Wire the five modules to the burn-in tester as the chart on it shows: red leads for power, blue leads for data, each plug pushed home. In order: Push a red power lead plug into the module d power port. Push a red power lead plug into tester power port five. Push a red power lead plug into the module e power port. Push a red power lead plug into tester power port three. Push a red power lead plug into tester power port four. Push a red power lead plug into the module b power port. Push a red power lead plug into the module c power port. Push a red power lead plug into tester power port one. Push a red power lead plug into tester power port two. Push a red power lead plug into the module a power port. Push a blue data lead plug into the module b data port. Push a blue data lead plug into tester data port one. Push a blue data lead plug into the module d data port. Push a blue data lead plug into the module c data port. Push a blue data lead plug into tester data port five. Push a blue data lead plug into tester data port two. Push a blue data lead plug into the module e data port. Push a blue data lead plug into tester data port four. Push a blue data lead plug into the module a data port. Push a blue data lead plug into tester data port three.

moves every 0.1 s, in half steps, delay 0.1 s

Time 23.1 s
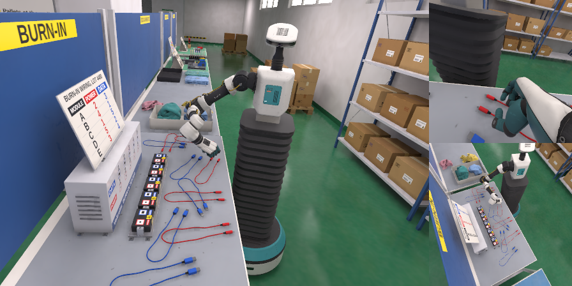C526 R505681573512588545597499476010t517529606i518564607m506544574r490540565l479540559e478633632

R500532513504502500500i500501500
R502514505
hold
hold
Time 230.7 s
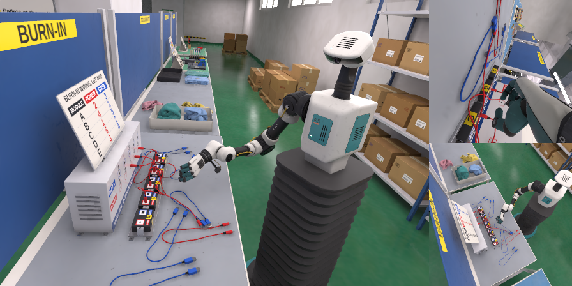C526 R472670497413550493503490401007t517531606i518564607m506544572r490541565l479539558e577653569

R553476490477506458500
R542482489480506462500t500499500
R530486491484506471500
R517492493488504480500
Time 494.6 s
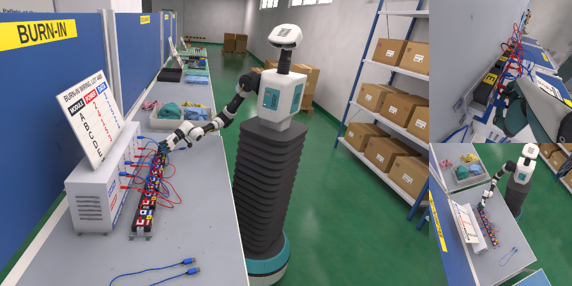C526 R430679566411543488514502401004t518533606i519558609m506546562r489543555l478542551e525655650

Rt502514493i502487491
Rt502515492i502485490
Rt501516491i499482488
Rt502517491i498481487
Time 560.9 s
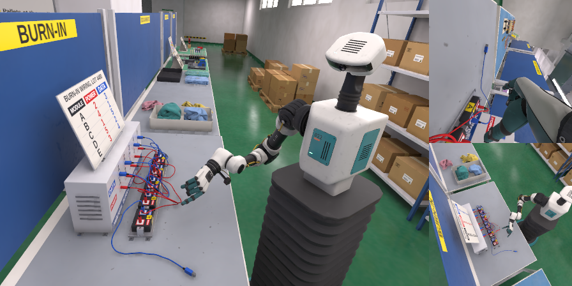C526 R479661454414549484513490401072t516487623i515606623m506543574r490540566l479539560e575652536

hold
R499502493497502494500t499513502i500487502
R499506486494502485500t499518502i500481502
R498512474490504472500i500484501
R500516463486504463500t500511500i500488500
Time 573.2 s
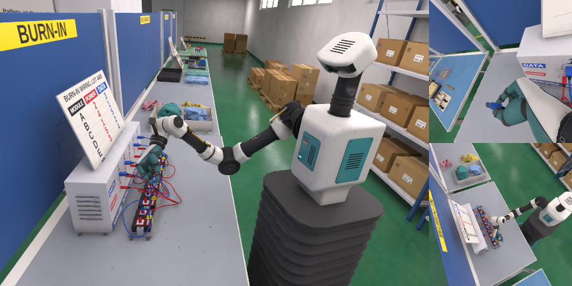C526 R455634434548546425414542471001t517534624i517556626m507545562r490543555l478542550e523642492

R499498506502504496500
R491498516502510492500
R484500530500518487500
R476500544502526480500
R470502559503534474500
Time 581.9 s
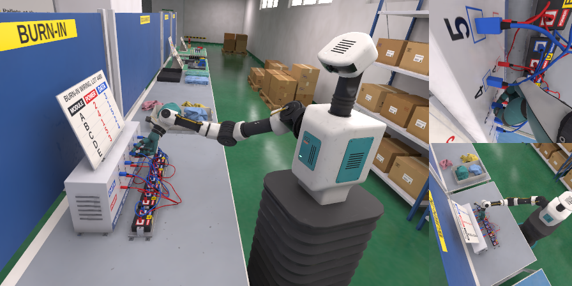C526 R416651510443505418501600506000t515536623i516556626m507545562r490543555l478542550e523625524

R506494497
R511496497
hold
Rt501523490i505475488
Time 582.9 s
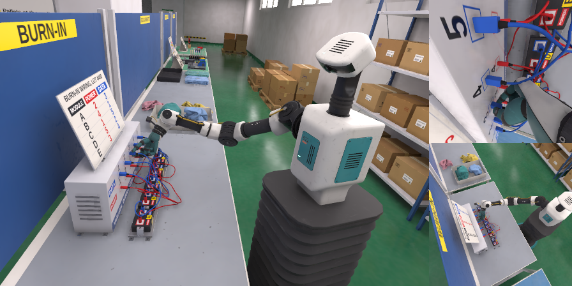C526 R416651510442505418501600506000t517536624i516556626m507545562r490543555l478542550e525626526

Rt500496500i500504500
R508496502t499490500i499511499m500500502r500499502l500499501
R514496508t499489500i499513499m500497504r500496504l501498505
R523496520t499494500i499508499m500500505r500499505l500499504
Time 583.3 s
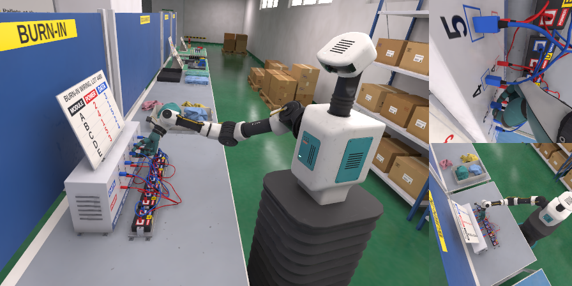C526 R417651510443505418501600506008t516530624i516562626m507545563r490543556l478542551e525625526

R532496529i500502500m499500506r500499503l500500504
R541492541m499500506r500501504l501499504
R552492551m500500506r500500504
R565494556m500499503l501499503
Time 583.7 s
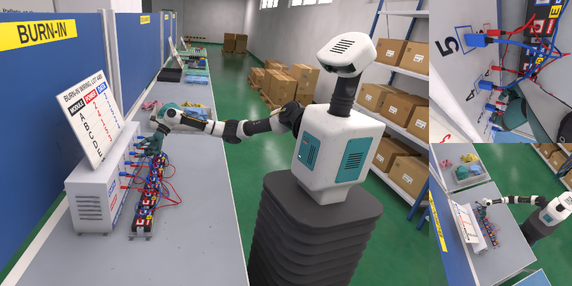C526 R422651515443505418501600506018t516524624i515570625m506543570r490541561l478540556e530625533

R580498550502498501500m500500502r500500502
R586502526509486505500
R581508489520468509500r500499501
R568514462528456511500r500499501
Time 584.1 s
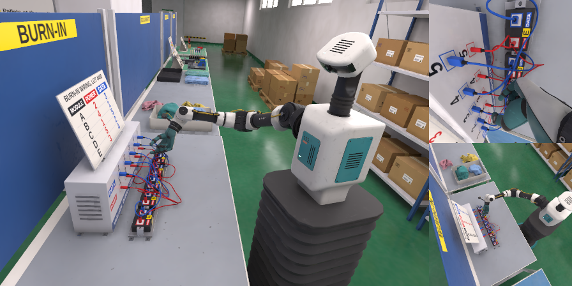C526 R436651525444506417500600508017t516524624i515570625m506543574r490541565l479539559e545615549

R560518448533450511500
R557518447534448514500
R557516447532448513500
R556514448531448515500
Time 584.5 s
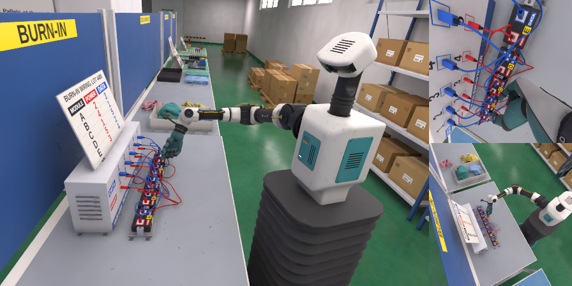C526 R449655516472521406486596526017t516524624i515570625m506543574r490540566l479539559e549610554

R554514447531446515500
R552514446531444515500
R552512446531444515500
R551512448531442515500
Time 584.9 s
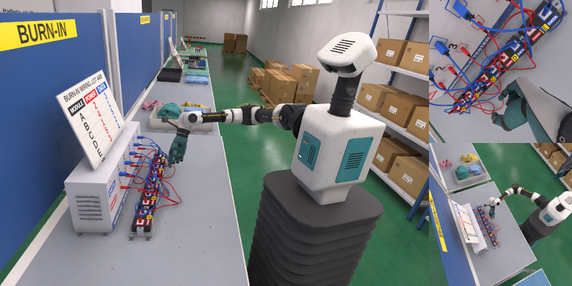C526 R461660506503539408465587536017t516524624i515570625m506543574r490540566l479539559e550611554

R549512452531442515500
R546510452530442516500
R544506458528442515500
R538504464527446513500
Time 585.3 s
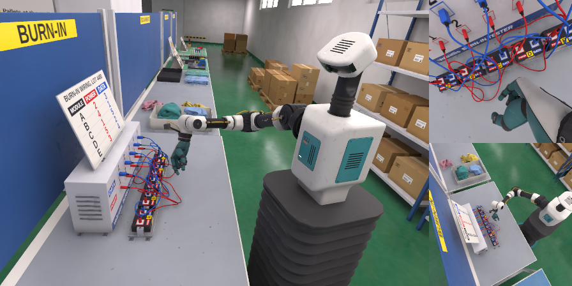C526 R473663497534561429440572534017t516524624i515570625m506543574r490540566l479539559e550623548

R529500472524452511500
R519498483518464510500
R509498491511474506500
R505496496507484504500
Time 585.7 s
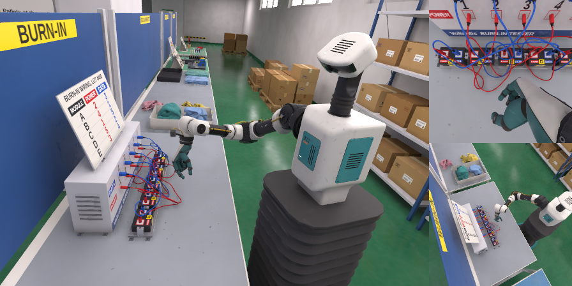C526 R478664493547573451426563523017t516524624i515570625m506543574r490540566l479539559e548632541

hold
hold
R501498498
hold
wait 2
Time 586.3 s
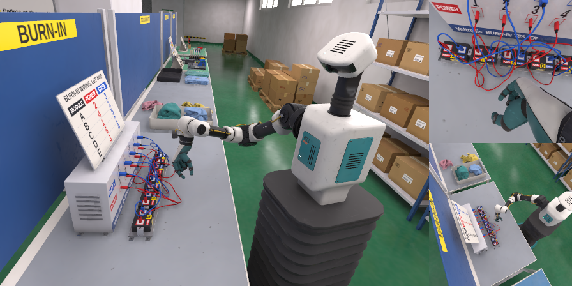C526 R479664493549575455424562521017t516524624i515570625m506543574r490540566l479539559e548633540

hold
R499498497
hold
R499498497
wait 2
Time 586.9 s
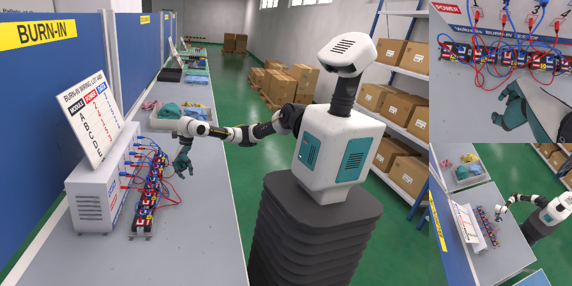C526 R478665493549575455424562521017t516524624i515570625m506543574r490540566l479539559e548633539

hold
hold
hold
hold
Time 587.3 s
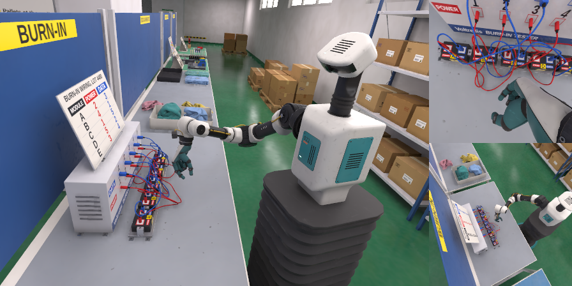C526 R478665493549575455424562521017t516524624i515570625m506543574r490540566l479539559e548633539

hold
hold
hold
hold
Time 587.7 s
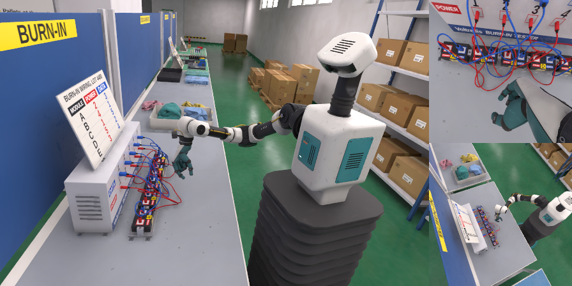C526 R478665493549575455424562521017t516524624i515570625m506543574r490540566l479539559e548633539

done
